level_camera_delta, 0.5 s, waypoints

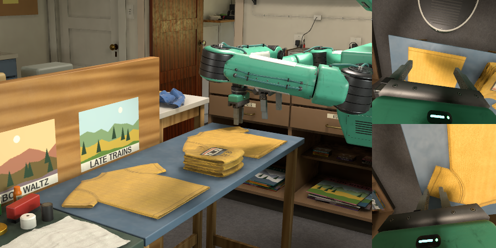R 229 542 2129, 0 100 0, -55 0 -84, 26. L 322 430 1844, 9 99 5, -56 9 -82, 110. Base. Camera 579, 0 25 97, 100 -1 0

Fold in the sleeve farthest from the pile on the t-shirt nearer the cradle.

R500500500500500500500 L507505505495500512500 B500500500
